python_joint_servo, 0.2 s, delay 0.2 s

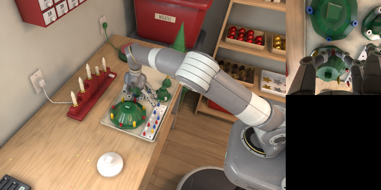R joints -25 51 -53 90 25 73 108, 653 -103 55, 0 0 -100, -98 -20 0, 10, tips 0 -17 176, 30 107 171, 0 16 178, -30 107 171. Torso joints 743. Camera 322 626 896, 26 -65 -72, -92 -40 3
arm.servo_j([-0.442, 0.896, -0.932, 1.576, 0.435, 1.279, 1.879])
arm.gripper.move(0.010)
arm.move_thumb(0.000, -0.017, 0.176)
arm.move_index(0.030, 0.107, 0.171)
arm.move_middle(0.000, 0.016, 0.178)
arm.move_ring(-0.030, 0.107, 0.171)
torso.move(0.743)

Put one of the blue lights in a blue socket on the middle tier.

arm.servo_j([-0.480, 0.796, -0.947, 1.637, 0.357, 1.287, 1.790])
arm.gripper.move(0.018)
arm.move_thumb(0.000, -0.021, 0.176)
arm.move_index(0.030, 0.115, 0.165)
arm.move_middle(0.000, 0.019, 0.178)
arm.move_ring(-0.030, 0.116, 0.164)
